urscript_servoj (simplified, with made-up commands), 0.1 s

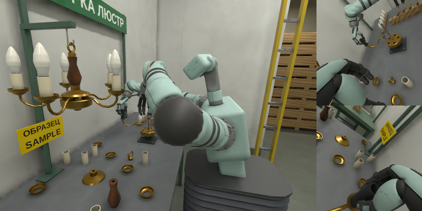R joints 97 55 -60 65 137 -85 -7, 652 -159 189, -6 5 -100, 46 89 2, 17, tips 12 24 104, 20 54 105, 5 52 105. L joints 126 97 -68 133 139 -81 49, 378 164 302, 0 0 -100, -71 70 0, 46, tips 13 -10 105, 20 -69 105, 5 -69 105. Torso joints 154. Base. Camera 170 772 498, 24 -94 -24, -97 -25 2
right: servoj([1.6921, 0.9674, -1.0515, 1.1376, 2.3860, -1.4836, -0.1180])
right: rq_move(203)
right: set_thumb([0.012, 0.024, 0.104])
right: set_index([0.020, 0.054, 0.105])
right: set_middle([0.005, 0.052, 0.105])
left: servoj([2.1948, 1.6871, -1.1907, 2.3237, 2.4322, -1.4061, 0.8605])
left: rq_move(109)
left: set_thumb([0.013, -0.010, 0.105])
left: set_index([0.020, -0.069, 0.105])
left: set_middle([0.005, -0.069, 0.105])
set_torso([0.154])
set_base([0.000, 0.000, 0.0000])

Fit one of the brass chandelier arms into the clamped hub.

right: servoj([1.6954, 0.8963, -1.0326, 1.1303, 2.4256, -1.5351, -0.1761])
right: rq_move(249)
right: set_thumb([0.014, 0.039, 0.100])
right: set_index([0.019, 0.045, 0.102])
right: set_middle([0.005, 0.047, 0.103])
left: servoj([2.1947, 1.6875, -1.1905, 2.3243, 2.4324, -1.4052, 0.8605])
left: rq_move(108)
left: set_middle([0.005, -0.068, 0.105])
set_base([0.000, 0.000, -0.0003])
